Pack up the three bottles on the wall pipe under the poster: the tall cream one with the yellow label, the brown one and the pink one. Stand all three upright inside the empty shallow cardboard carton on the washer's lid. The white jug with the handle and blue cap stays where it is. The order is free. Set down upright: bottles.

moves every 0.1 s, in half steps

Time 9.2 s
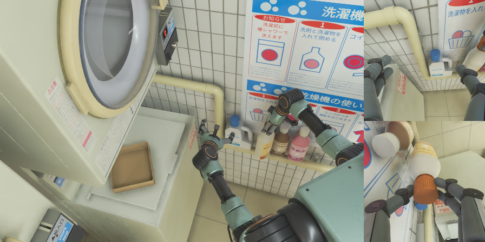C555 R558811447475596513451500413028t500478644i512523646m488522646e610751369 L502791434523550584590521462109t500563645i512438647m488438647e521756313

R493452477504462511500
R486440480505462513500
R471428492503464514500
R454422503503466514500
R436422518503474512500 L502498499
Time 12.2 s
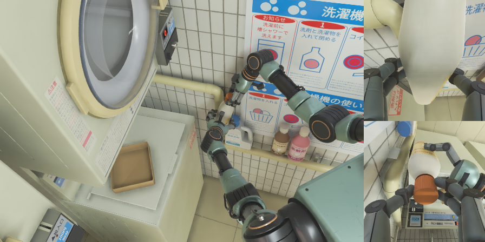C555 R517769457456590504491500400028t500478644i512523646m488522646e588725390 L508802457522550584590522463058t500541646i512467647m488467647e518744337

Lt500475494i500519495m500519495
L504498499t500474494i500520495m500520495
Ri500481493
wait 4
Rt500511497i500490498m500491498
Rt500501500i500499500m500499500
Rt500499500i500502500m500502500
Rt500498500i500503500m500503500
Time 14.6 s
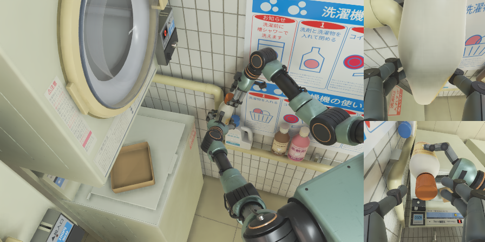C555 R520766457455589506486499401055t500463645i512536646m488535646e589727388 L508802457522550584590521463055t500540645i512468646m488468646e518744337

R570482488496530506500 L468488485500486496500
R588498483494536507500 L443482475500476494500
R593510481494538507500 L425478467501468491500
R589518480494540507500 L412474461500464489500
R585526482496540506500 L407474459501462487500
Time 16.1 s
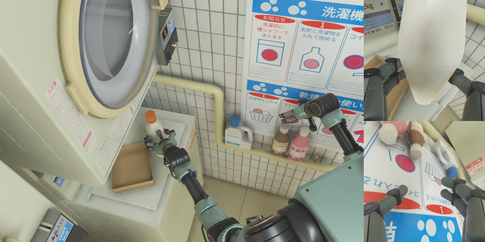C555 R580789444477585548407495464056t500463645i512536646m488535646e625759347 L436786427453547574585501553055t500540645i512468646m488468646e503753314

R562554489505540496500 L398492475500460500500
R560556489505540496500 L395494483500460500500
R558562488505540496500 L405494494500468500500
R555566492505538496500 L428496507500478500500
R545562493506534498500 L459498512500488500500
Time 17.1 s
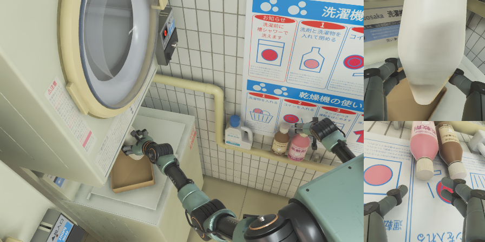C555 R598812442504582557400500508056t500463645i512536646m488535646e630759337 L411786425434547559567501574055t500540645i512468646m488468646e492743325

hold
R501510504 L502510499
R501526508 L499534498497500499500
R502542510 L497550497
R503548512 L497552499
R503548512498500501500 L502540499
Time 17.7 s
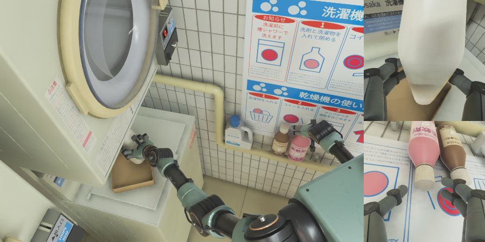C555 R598820444504582557400500508056t500463645i512536646m488535646e630759340 L410795425435549558567501574055t500540645i512468646m488468646e491741329

R502542510 L504518500
R503530507
R503514503
R502504499
hold
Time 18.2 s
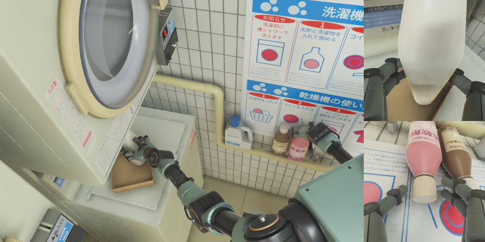C555 R598826445504582557400500508056t500463645i512536646m488535646e629759343 L410797425435549558567501574055t500540645i512468646m488468646e491740330

hold
hold
hold
L501502497
L501506497
L504508499
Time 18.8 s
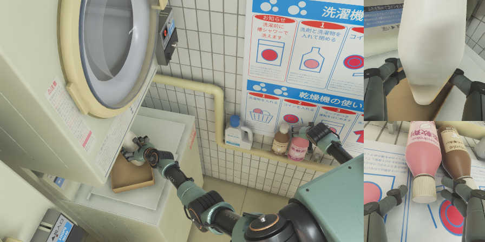C555 R598826445504582557400500508056t500463645i512536646m488535646e629759343 L410798425435548558567501574055t500540645i512468646m488468646e490740331

L504512499
L502498499
L502496499
hold
hold
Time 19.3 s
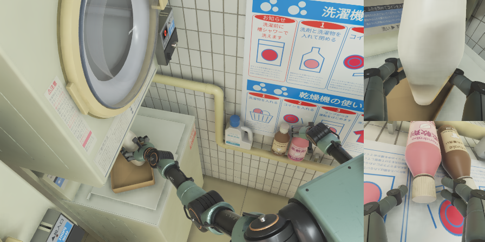C555 R598826446504582557400500508056t500463645i512536646m488535646e629759343 L410798425435549558567501574055t500540645i512468646m488468646e490740331

L504498499
hold
Rt500506500i500494500m500494500 Lt500485498i500513498m500512498
Rt500512500i500488500m500489500 Lt500497500i500502500m500502500
Ri500488500m500488500 Lt500501500i500499500m500499500
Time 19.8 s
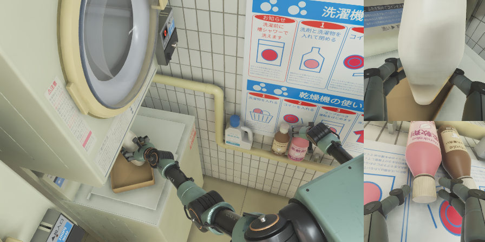C555 R598826445504582557400500508042t500470645i512529647m488529646e629759343 L410798425435549558567501574057t500541645i512467647m488467646e490740331

Rt500511500i500488500m500489500 L504498499t500502500i500498500m500498500
Rt500504500i500497500m500498500 Lt500503500i500497500m500497500
Rt500511497i500492498m500493498 Lt500506500i500491500m500491500
Rt500520492i500485494m500487495 Lt500514500i500483500m500482500
Rt500522491i500482494m500484495 Lt500518500i500476500m500476500
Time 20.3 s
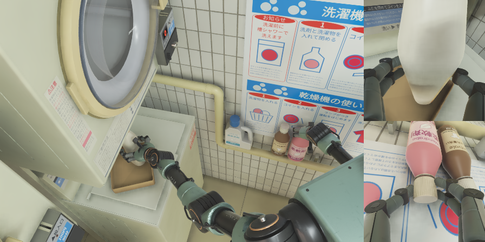C555 R598826445504582557400500508030t500477645i512524646m488523646e629759343 L410798425435549558567501574080t500551645i512455647m488455647e491740330

Rt500523491i500481494m500483495 Lt500516500i500480500m500480500
Lt500509500
Lt500503500
Lm500498500
Li500499500
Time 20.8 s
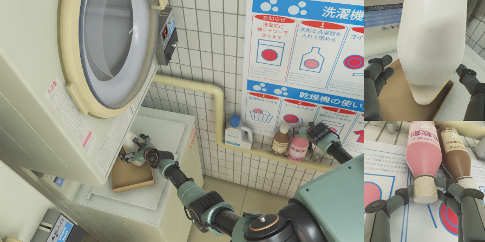C555 R598826445504582557400500508029t500477645i512524646m488523646e629759343 L410798425435549558567501574107t500563646i512439647m488439647e491740330

hold
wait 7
R502498499
L507496495
L518492486
R503492497500498500500 L531488475498502501500
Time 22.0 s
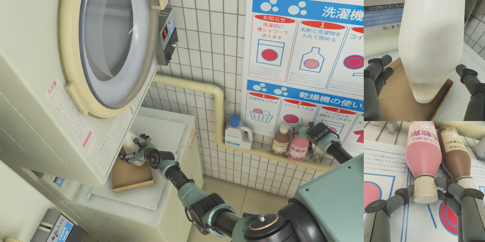C555 R598826446504582557400500508029t500477645i512524646m488523646e629759343 L411798424435549558567501574108t500563646i512438647m488438647e492742328

R500478489500496500500 L543486468498504501500
R499462481500490500500 L554484468500510500500
R494448472500482500500 L567486474500518500500
R488438468500474500500 L575488484498524501500
R480436465500468500500 L580490495497528499500
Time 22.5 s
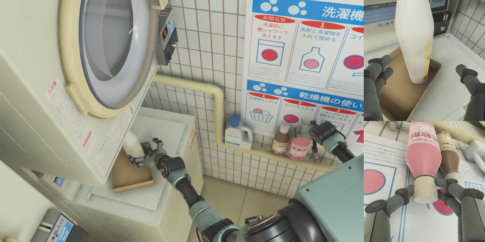C555 R596816440497582557400500495029t500477645i512524646m488523646e632759336 L426795417442550565575502566108t500563646i512438647m488438647e500752312

R475436469498464501500 L579492504497530499500
R468436474498462501500 L578494508498530501500
R465440482498462501500 L577494511498530501500
R459440488500462500500 L580494512497530499500
R454442497500462500500 L576494513499530498500
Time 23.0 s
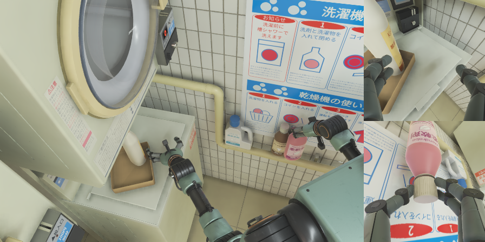C555 R587799434479583552407500462029t500477645i512524646m488523646e632759332 L447793420461551576590503544108t500563646i512438647m488438647e506756305

R450446504498462501500 L572496515499530498500
R444446511497462499500 L576496518499532498500
R443450520497462499500 L572496519500530500500
R442454527500464500500 L567496519500530500500
R441454536500462500500 L570498520499530498500
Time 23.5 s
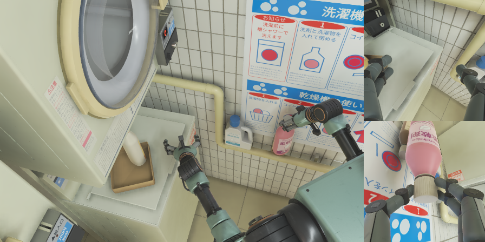C555 R572786437464584541425500434029t500477645i512524646m488523646e624759343 L466792424483552584598502519108t500563646i512438647m488438647e511757304

R439456541498462501500 L566496521501530497500
R435456547497462499500 L566498521502530499500
R431460548499464498500 L562498521502530499500
R425462549500464500500 L562498521504530499500
R418466547500464500500 L560498522504530499500
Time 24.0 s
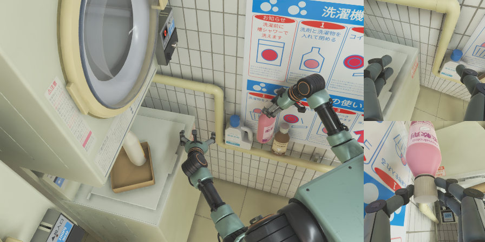C555 R553776448453584526451500413029t500477645i512524646m488523646e612753365 L483792430506551586600502492108t500563646i512438647m488438647e514757308

R411468541500466500500 L560500522503530497500
R406472535500470500500 L558498522503528497500
R402478525500472500500 L555500519504528499500
R398482520500474500500 L550500517504524499500
R401486515500478500500 L537500511504518499500
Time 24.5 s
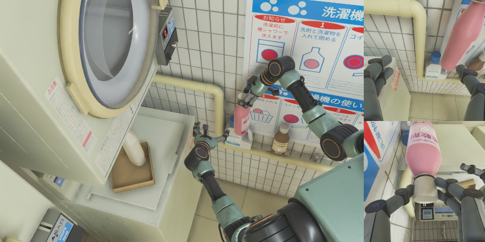C555 R527770456449585512478500403029t500477645i512524646m488523646e596738382 L497792436528548583595500468108t500563646i512438647m488438647e515755315

R407488510500480500500 L526498507502512499500
R429494506500486500500 L513498501500506500500
R451494502501490502500 L506498500
R481496501
R497496499
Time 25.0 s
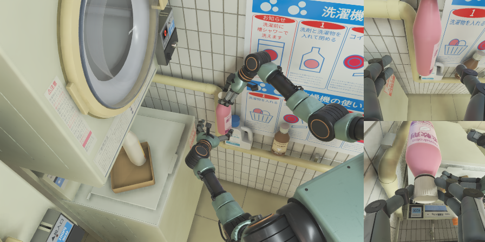C555 R510768458448585505490500401029t500477645i512524646m488523646e587724390 L501792437533547582593500463108t500563646i512438647m488438647e515754317

hold
hold
hold
hold
hold
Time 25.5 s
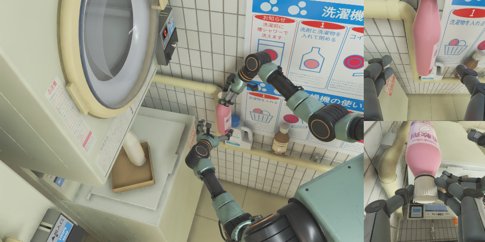C555 R510768458447585505489500401029t500477645i512524646m488523646e588724390 L501792437533547582593500463108t500563646i512438647m488438647e515754317

hold
hold
L510506515t500494500i500504500m500504500
L518516534t500487500i500511500m500511500
L523522549i500511500m500511500
L526526554t500492500i500511500m500511500
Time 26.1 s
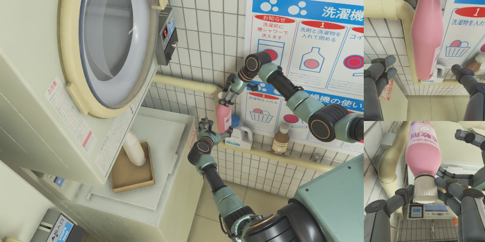C555 R510768458447585505489500401029t500477645i512524646m488523646e588724390 L503795443533547582593500463090t500553646i512447647m488446647e515752324

L526524556500502500500t500496500i500511500m500511500
R504498499t500521492i500480493m500482494 L526524554t500497500i500511500m500512500
L522520545t500495500i500511500m500512500
L518516536t500493500i500512500m500512500
L510508520t500491500i500511500m500511500
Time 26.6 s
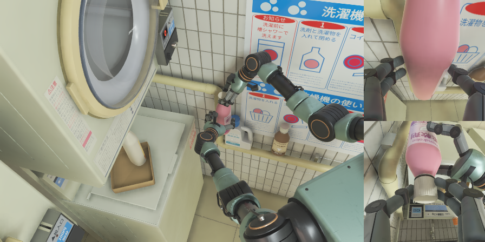C555 R510768458447585505489500401029t500477645i512523646m488522646e588724390 L508802456534547582592500462067t500546646i512462647m488462647e513741340

L505500507t500491500i500505500m500505500
Lt500489500i500505500m500504500
Lt500493499i500506499m500507499
Lt500484497i500514497m500515497
Lt500477494i500520494m500522494
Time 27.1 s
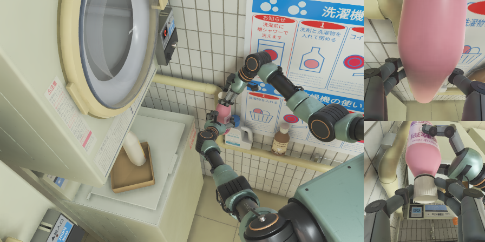C555 R510768458447585505489500401029t500477645i512523646m488522646e588724390 L509802457534547582592500462056t500541646i512468647m488467647e512740341

Li500519495m500520495
Lt500475494i500521495m500522494
Li500520495
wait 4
Rt500511496i500490497m500491497
Rt500499500i500499500m500499500
Rt500498500i500501500m500501500
Rt500498500i500503500m500503500
Rt500498500i500504500m500504500
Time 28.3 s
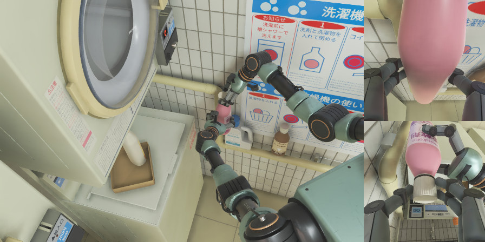C555 R510768458447585505489500401034t500474645i512525647m488524646e588724390 L509802457534547581592500462055t500540645i512469646m488468646e512740341

Rt500493500i500508500m500509500
Rt500490500i500510500m500511500
Rt500491500
hold
Ri500502500
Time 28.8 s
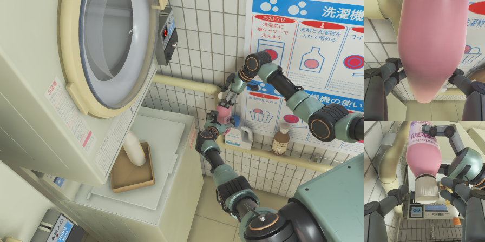C555 R510768458447585505489500401055t500464645i512536647m488535646e588724390 L509802457534547582592500462055t500540645i512469646m488468646e512740341

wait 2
L503498497
hold
R512490497499504498500
R528476495497510499500
R550478491494518500500 L491496493500494500500
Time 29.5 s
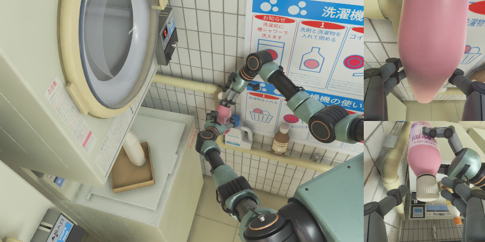C555 R512766458448585506486499401055t500464645i512536647m488536646e588726389 L509802457534547582592500462055t500540645i512469646m488468646e512740341

R570492488491526499500 L467496483500486500500
R582510485489534498500 L442496467500478500500
R587520485487538499500 L422492455500470500500
R582528485487536501500 L414488445500466500500
R580534486489536500500 L411486442503466501500
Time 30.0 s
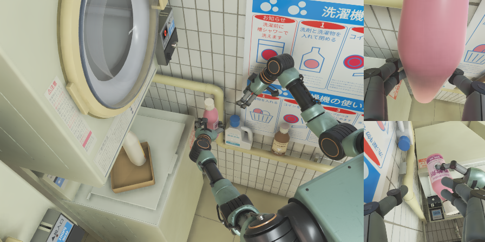C555 R532769455451586513458490410055t500464645i512536647m488536646e598740380 L492801448516548586598499482055t500540645i512469646m488468646e513749328

R578536485490536497500 L412486440503466501500
R576536485490538497500 L414486439500466500500
R573540484492538497500 L415486437500466500500
R571542485494538496500 L415484437500466500500
R568544486495538493500 L414486435500466500500
